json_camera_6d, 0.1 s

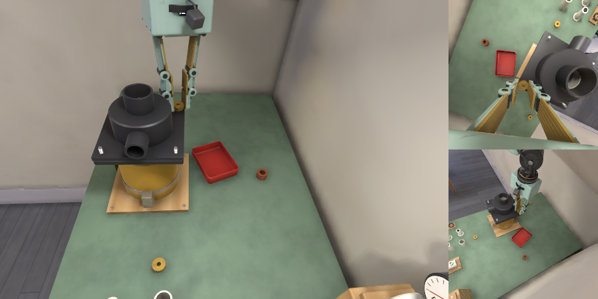R -112 -123 616, -11 73 68, -90 22 -38, 27. Camera 581, 9 -71 -70
{"arm": {"position": [-0.112, -0.123, 0.616], "rotation": [0.429, 0.648, -0.629, -0.897, 0.220, -0.384], "gripper": 0.027}}

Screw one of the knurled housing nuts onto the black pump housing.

{"arm": {"position": [-0.112, -0.123, 0.615], "rotation": [0.078, 0.687, -0.723, -0.990, -0.029, -0.135], "gripper": 0.000}}
